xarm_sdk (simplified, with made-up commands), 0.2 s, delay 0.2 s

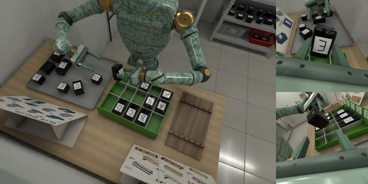R 486 -141 183, 3 98 -22, 97 -8 -24, 72. L 483 22 181, -3 -93 -35, -93 15 -33, 56. Base. Camera 937 265 880, -47 -15 -87, -37 93 4
right.set_servo_cartesian([486.1, -141.2, 182.8, -132.5, -71.3, 39.1])
right.set_gripper_position(554)
left.set_servo_cartesian([482.8, 22.5, 181.1, -137.5, -61.2, -138.0])
left.set_gripper_position(430)
base.move(0.0, 0.0, 0.0)

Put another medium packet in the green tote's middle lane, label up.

right.set_servo_cartesian([502.1, -239.7, 157.4, -139.4, -41.9, 36.2])
left.set_servo_cartesian([490.9, 13.6, 158.6, -144.1, -32.5, -145.5])
left.set_gripper_position(409)
base.move(-0.1, 0.1, 0.0)
